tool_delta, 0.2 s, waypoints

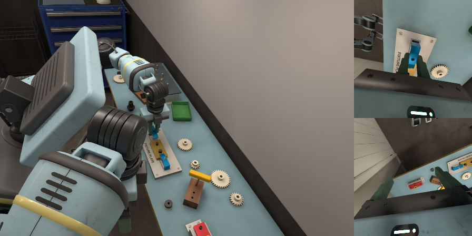R -60 468 242, 0 100 0, -19 0 98, 110. L -20 706 686, 0 100 0, 92 0 40, 20. Base. Camera 777, 8 67 74, 99 -11 0

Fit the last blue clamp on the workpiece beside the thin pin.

L499501505500500500480 B500500500
